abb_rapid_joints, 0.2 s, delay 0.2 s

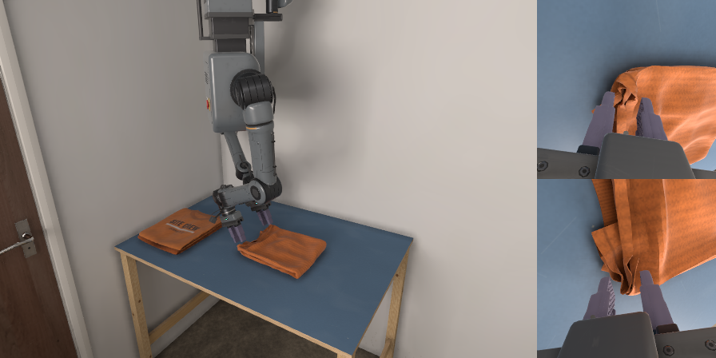R joints 8 1 -118 76 10 -96 67, 4 9 56, 28 -33 -90, 58 -69 44, 31. L joints -5 46 -78 101 11 -33 115, 159 132 56, 28 -32 -90, 59 -69 43, 28. Torso joints 687. Base. Camera -178 -1384 892, 21 91 -37, 97 -23 -1
T_ROB_R: MoveAbsJ [8.5,1.2,-118.5,75.5,9.8,-95.7,67.0], vmax, fine, tool0;
T_ROB_R: g_MoveTo 31.2;
T_ROB_L: MoveAbsJ [-4.7,46.0,-77.6,101.4,11.4,-33.2,114.7], vmax, fine, tool0;
T_ROB_L: g_MoveTo 27.8;
Set_torso [687.0];
Set_base [0.0,0.0,0.0];

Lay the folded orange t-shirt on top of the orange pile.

T_ROB_R: MoveAbsJ [8.8,6.7,-114.8,84.1,9.3,-91.0,64.6], vmax, fine, tool0;
T_ROB_R: g_MoveTo 40.3;
T_ROB_L: MoveAbsJ [-3.7,46.4,-75.1,105.7,2.5,-44.5,119.3], vmax, fine, tool0;
T_ROB_L: g_MoveTo 39.8;
Set_base [0.1,-0.1,0.0];
